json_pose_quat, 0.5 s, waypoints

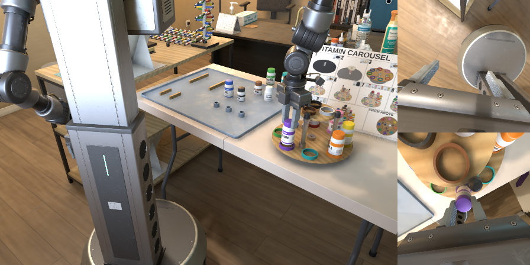R 30 -564 848, 0 0 -100, -81 -59 0, 33. L 95 248 584, 8 -3 -100, -13 -99 2, 110. Base. Camera -934 -457 1373, 84 17 -51, 18 -98 -3
{"right": {"position": [0.030, -0.564, 0.848], "rotation": [0.002, 0.892, -0.452, 0.001], "gripper": 0.033}, "left": {"position": [0.095, 0.248, 0.584], "rotation": [0.010, 0.997, -0.063, 0.042], "gripper": 0.110}, "base": [0.000, 0.000, 0.000]}

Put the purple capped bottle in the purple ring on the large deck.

{"right": {"position": [0.032, -0.564, 0.837], "rotation": [-0.001, 0.892, -0.452, -0.002], "gripper": 0.027}}
